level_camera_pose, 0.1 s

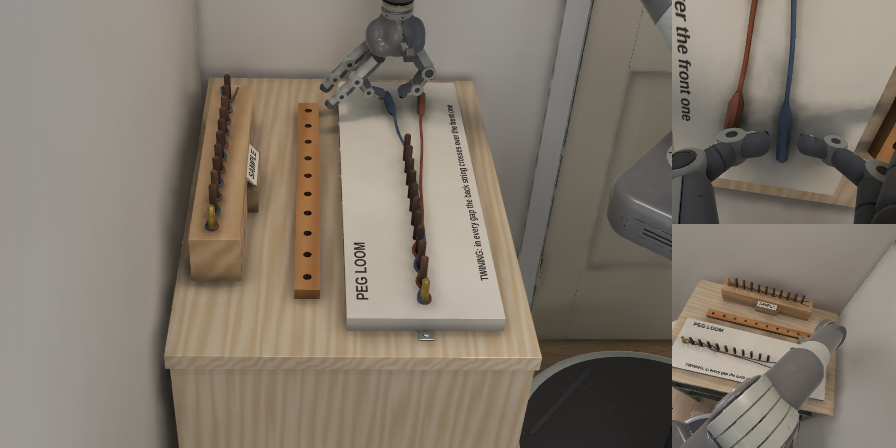R 133 1004 1677, 0 100 0, -98 0 -17, 25, tips 0 -25 158, 30 125 157, 0 23 160, -30 124 157. Base. Camera 1862, 2 62 78, 100 -2 0
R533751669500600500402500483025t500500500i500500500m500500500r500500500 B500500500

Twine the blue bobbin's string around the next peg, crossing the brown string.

R533757669500600500401500484017t500504500i500500499m500495500
